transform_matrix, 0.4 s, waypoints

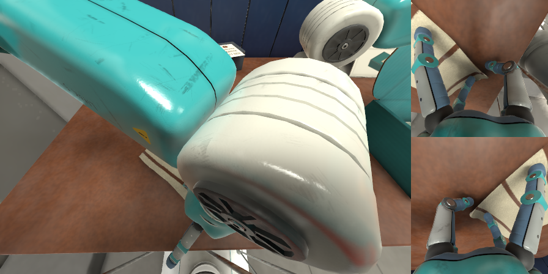R 394 -147 16, 9 12 -99, 59 80 14, 30, tips 0 -23 123, 91 0 113, 0 21 123, -89 0 114. L 206 -4 17, 8 13 -99, -58 -80 -15, 30, tips 0 22 123, 90 0 113, 0 -21 123, -90 0 114. Base. Head 0 52. Camera 151 0 287, 61 0 -79, 0 -100 0
right matrix: -0.806 0.585 0.087 0.394 0.592 0.798 0.116 -0.147 -0.002 0.145 -0.989 0.016; gripper: 0.030; thumb: 0.000 -0.023 0.123; index: 0.091 0.000 0.113; middle: 0.000 0.021 0.123; ring: -0.089 0.000 0.114
left matrix: 0.809 -0.582 0.079 0.206 -0.588 -0.799 0.125 -0.004 -0.010 -0.148 -0.989 0.017; gripper: 0.030; thumb: 0.000 0.022 0.123; index: 0.090 0.000 0.113; middle: 0.000 -0.021 0.123; ring: -0.090 0.000 0.114
base: 0.000 0.000 0.000
head: 0.001 0.908

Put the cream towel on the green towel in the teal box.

right matrix: -0.806 0.592 0.006 0.385 0.592 0.806 0.007 -0.160 -0.001 0.009 -1.000 0.017; gripper: 0.045; thumb: 0.000 -0.029 0.123; index: 0.096 0.000 0.109; middle: 0.000 0.030 0.123; ring: -0.096 0.000 0.108
left matrix: 0.808 -0.589 -0.002 0.196 -0.589 -0.808 0.014 -0.017 -0.010 -0.010 -1.000 0.017; gripper: 0.045; thumb: 0.000 0.030 0.123; index: 0.096 0.000 0.109; middle: 0.000 -0.029 0.124; ring: -0.097 0.000 0.108
head: 0.001 0.906
